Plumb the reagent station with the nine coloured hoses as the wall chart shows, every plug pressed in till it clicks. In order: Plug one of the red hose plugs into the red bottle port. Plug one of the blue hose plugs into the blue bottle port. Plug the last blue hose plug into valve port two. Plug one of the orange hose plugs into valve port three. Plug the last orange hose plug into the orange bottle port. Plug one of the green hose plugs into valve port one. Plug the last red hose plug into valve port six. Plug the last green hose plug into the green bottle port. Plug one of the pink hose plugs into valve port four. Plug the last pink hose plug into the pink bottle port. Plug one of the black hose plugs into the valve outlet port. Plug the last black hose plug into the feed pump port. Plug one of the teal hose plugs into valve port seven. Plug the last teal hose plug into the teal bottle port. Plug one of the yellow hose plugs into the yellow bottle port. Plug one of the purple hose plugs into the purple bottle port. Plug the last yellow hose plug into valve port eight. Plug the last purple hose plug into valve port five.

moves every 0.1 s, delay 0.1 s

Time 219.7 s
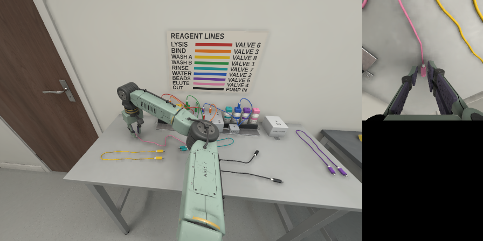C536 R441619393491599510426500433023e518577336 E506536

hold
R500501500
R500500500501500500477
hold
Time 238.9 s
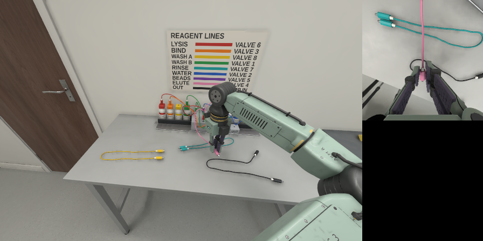C536 R538606353504600496592498539013e583562280 E506536

R512446507518507498500e503478475
R518443510521508498500e503482473
R524445512522509499500e503487474
R532451516522509499500e505494474
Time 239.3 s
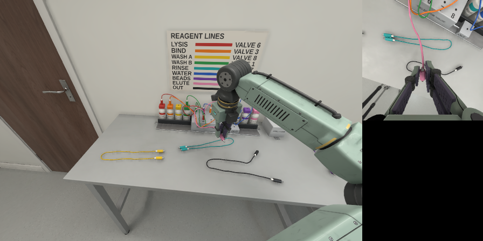C536 R543585355508598520595487528013e584554271 E506536

R538457520522508500500e506501476
R545465523522508501500e507509479
R549472526523508501500e508516481
R551482529523507501500e509523483
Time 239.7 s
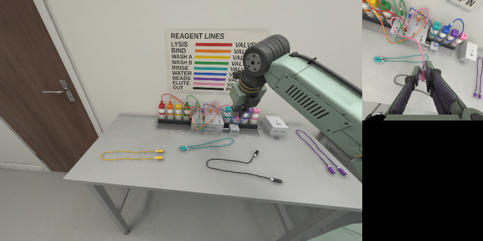C536 R558567363512587548597481511013e586553261 E506536

R553490531523507502500
R553500533523506503500
R552507535524506503500
R550515537524506504500e506551496
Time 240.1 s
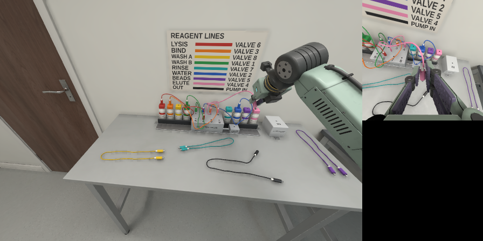C536 R579561375516569571598482496013e590565256 E506536

R545522538524505504500
R538528538523504504500
R532533538522503504500
R525534537519503504500e492549512
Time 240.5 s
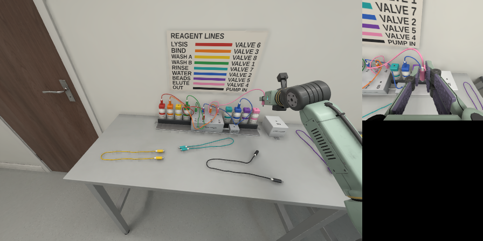C536 R598569390518543588598491484013e591586257 E506536

R516532535514502503500e494526511
R509524532509501502500e497505513
R506515528e499491513
R503508522e501481511
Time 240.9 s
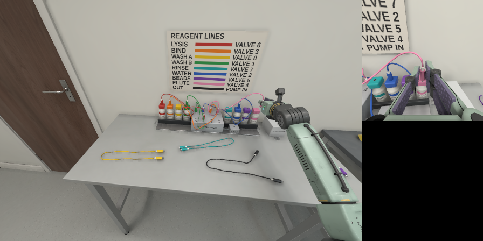C536 R607580404519525595598499481013e589598262 E506536

R502505517e501480509
R501503510500500500500e500489505
R499502505e500495503
Re500500501
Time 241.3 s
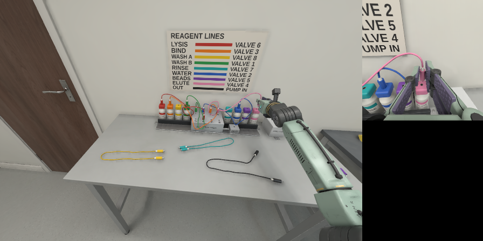C536 R608583411519524595598499481013e589592266 E506536

hold
hold
hold
hold
R500504501501500500500
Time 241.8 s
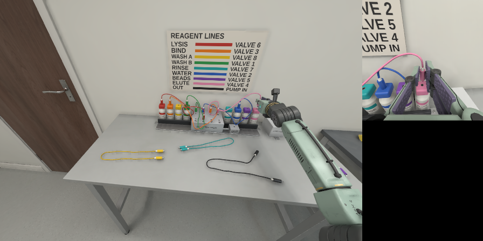C536 R608583411519524595598499481013e589591266 E506536

R500508500502500501500
R500510500e500505497
R500508500e501498497
R500507500e501496497
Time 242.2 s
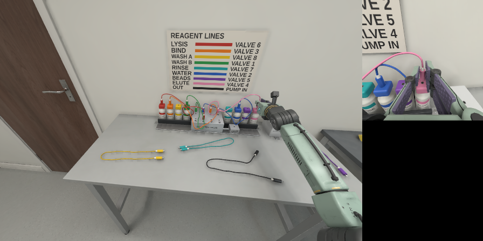C536 R608585411519522596598500481013e589594265 E506536

R499508500e501496498
R500510500
R500511501
R500512501
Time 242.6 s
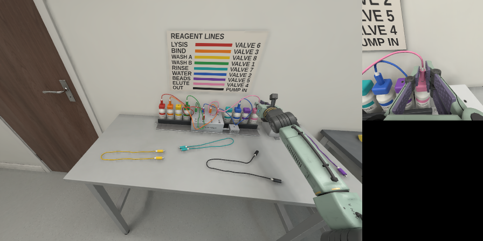C535 R608588412519521596598500481013e589593265 E506536

R500512501
R500512501
R500508501
R500504501
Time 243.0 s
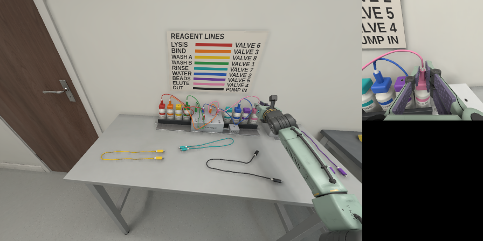C535 R608589412519520596598500481013e589594265 E506536

R500501501
R500500501
hold
hold
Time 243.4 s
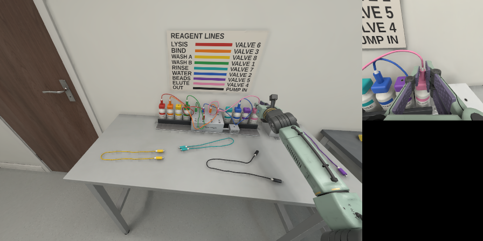C536 R608589411519522596598500481013e589593264 E506536

R500501501500500500515
R500501500500500500512
hold
R500500497
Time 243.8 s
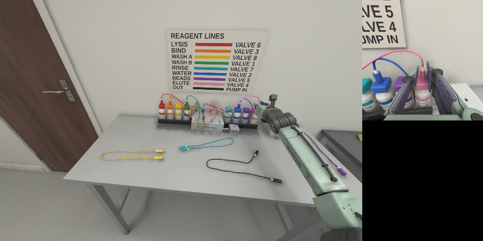C536 R608589411519522596598500481023e589593264 E506536

R498499491
R497498484
R496498478
R495498473499500500500
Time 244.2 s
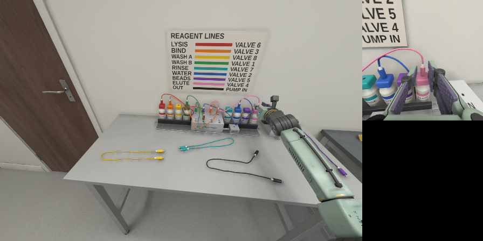C536 R607588407519522596598500480025e590593261 E506536

R494496468496500501500
R494494464492500501500
R494491458486500502500
R494490455481499504500
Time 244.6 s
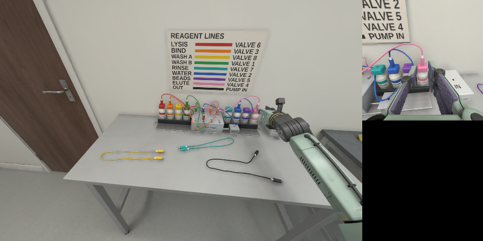C536 R605587393519529594598500480025e591591249 E506536

R493488451477499505500
R492488450476500505520
R492489453478502508500
R493492459481506512500
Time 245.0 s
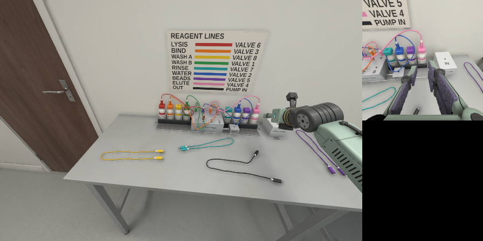C536 R601582373517557580598501479027e591572237 E506536

R494496469486513518500e494472495
R494500480491521523500e495477499
R495505488494527527500e497484504
R495508492496530528500e498488505
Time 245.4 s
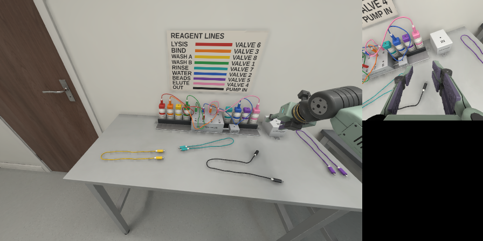C536 R599581361514573566588522457045e588561234 E506536

R494511494497532527500e497487505
R494512496497533525500e497487506
R494511497497533524500e497487507
R495512498497534524500e498489509
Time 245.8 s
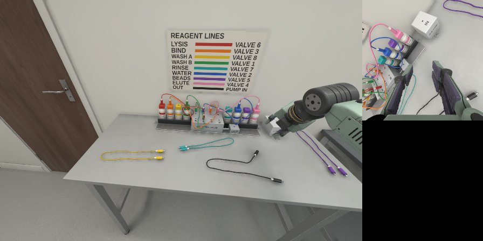C536 R596585359514581557546546424045e587556235 E506536

R495512498497535523500e497488510
R495512498497536523500e497489510
R495512498497537521500
R496512499497537520500e502503513
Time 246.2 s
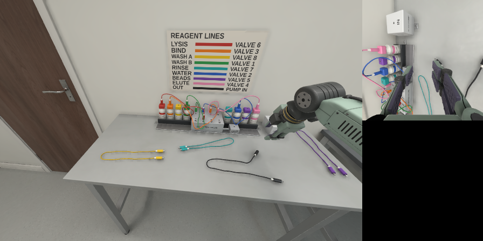C536 R594590358512587548488549414045e586551239 E506536

R495512500497538519500e503506515
R495513500497537518500e501501513
R495513499497538517500e498494513
R496512499497539516500e501504514
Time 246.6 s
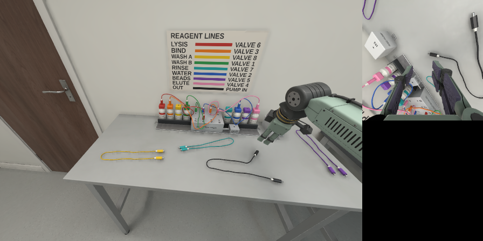C536 R592596358511592538434536434045e587552245 E506536

R496512499496539514500e502507516
R497513500496539514500e500501515
R496513500496540513500e497494514
R497513499496541511500e497494514
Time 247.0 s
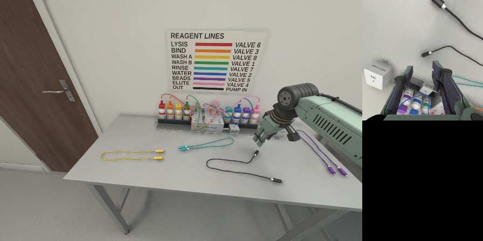C536 R591601358510596527403516480045e587552250 E506536

R497512500496540510500e500504515
R497512500497541509500e502510515
R498513500497540508500e500505514
R498513500496538507500e497498514
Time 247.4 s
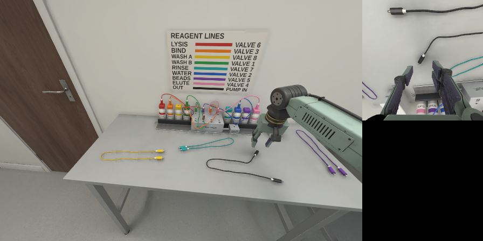C536 R590606358510598517407503537045e587553257 E506536

R498511499496531505500
R499510500497524503500
R500506500499513501500
R500504500500506501500
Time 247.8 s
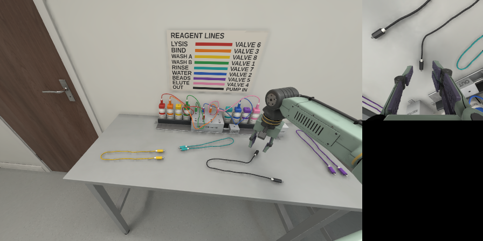C536 R589610358509599509430500571045e586552262 E506536

hold
hold
hold
R500501500500499500478
R500504499
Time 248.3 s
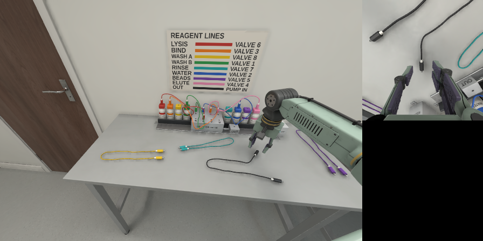C536 R589611358508599509432499573045e586553262 E506536

R501510499500499499500
R502516499500498499500
R502518499
R501518499e502505499
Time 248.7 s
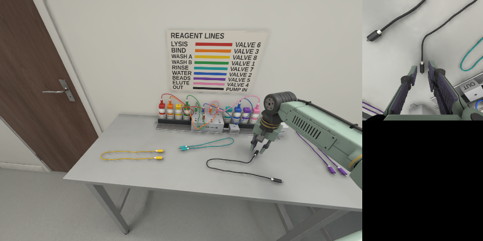C536 R589615357509599509430500572023e587555262 E506536

R500515499500499500500
R500512500
R500507500
R500503500
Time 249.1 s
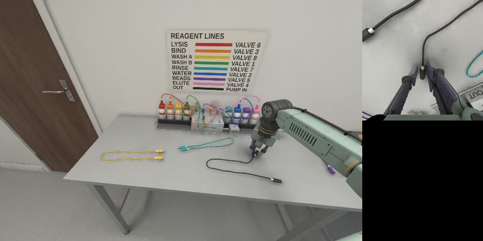C536 R590621357509599509429500571023e587557261 E506536

hold
R500500500500500500477
hold
hold
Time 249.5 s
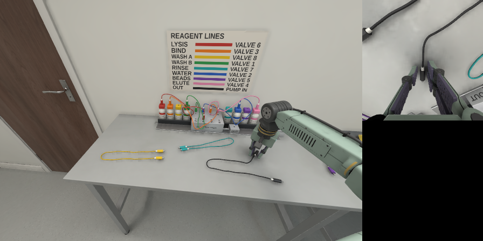C536 R590622357509599509429500571021e587558261 E506536

hold
hold
hold
hold
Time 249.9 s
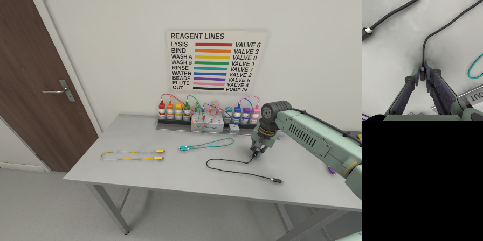C536 R590622357509599509429500571013e587558261 E506536

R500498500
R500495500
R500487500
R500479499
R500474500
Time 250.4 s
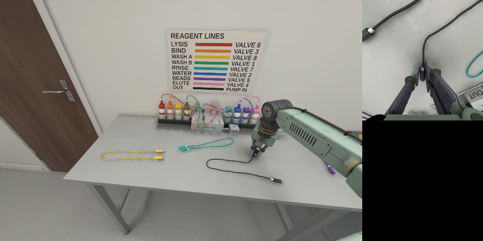C536 R590620357509599509429500571013e587557261 E506536

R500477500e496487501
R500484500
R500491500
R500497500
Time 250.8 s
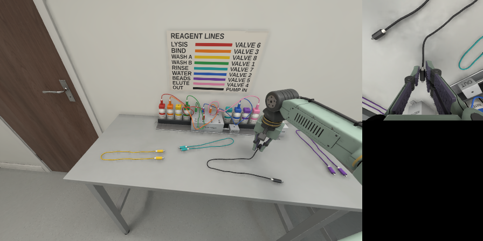C536 R590611357509599509429500571014e586552261 E506536

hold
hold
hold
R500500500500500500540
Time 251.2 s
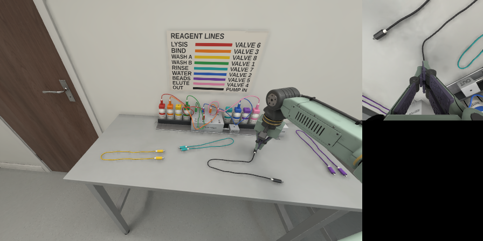C536 R590610357509599509429500571000e586552261 E506536

R500500500500500500540
R500500500500500500540
R500500500500500500540
R500500500500500500534
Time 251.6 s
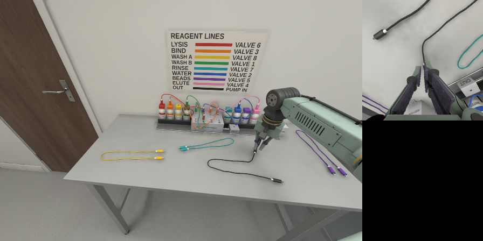C536 R590610357509599509429500571011e586552261 E506536

hold
hold
hold
hold
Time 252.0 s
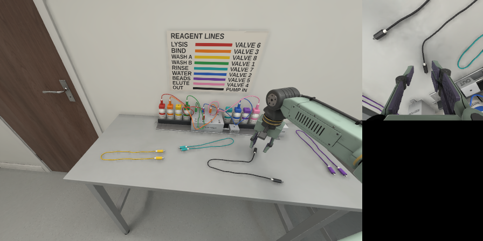C536 R590610357509599509429500571044e586552261 E506536

hold
R501502501500499500478
R501505503500496500500
R502511506499490500500
R503517509499485499500
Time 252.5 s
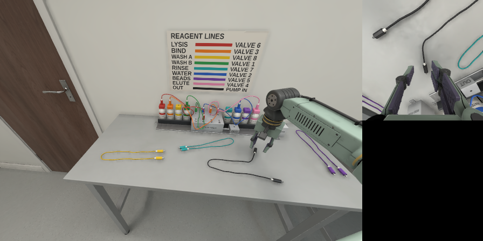C536 R590611357508599509428500569038e586553262 E506536

R503521508500487499500
R503521505501491500500
R501517502
R501514500e501504500
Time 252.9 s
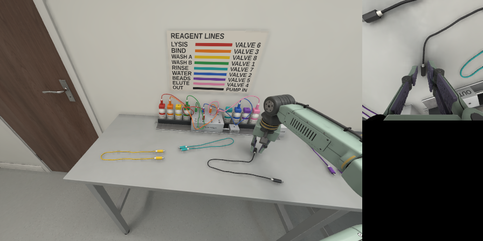C536 R591618360507599510417500555023e587559264 E506536

R500508500
R500503500
R500501500
hold
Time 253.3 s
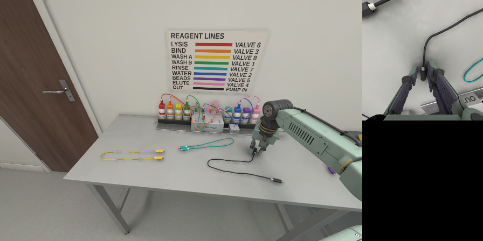C536 R591622361507599510416500555023e588560264 E506536

R500500500500500500477
hold
hold
hold
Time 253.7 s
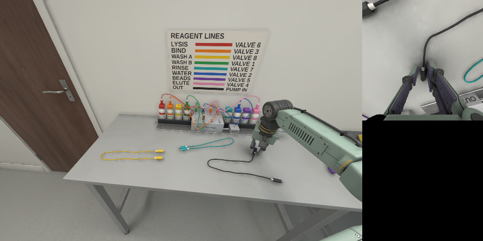C536 R591622361507599510416500555019e588560264 E506536

hold
hold
hold
R500498500
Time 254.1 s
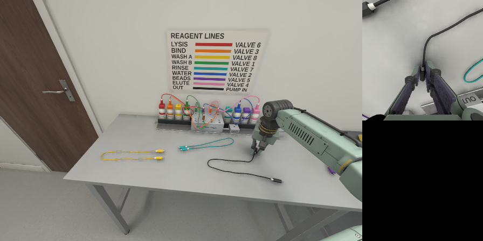C536 R591622361507599510416500555013e588560264 E506536

R500495500
R500487500
R500479500
R500474500
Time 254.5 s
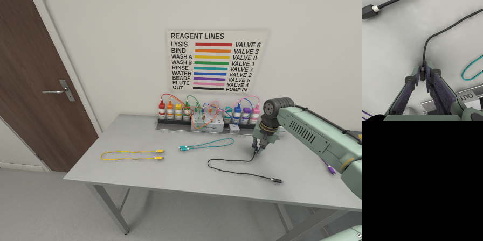C536 R591619360507599510416500555013e587559264 E506536

R500477500
R500483501e496488502
R500492500e497491502
R500497500e499497501
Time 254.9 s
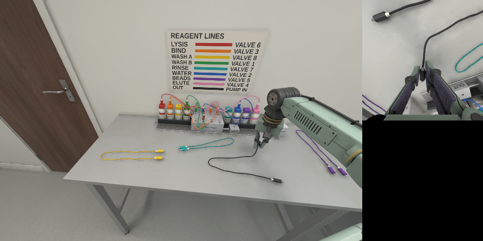C536 R591610361507599510416500555013e586555264 E506536

Re500500501
hold
hold
R500498500500499500500
R500496500500497499500
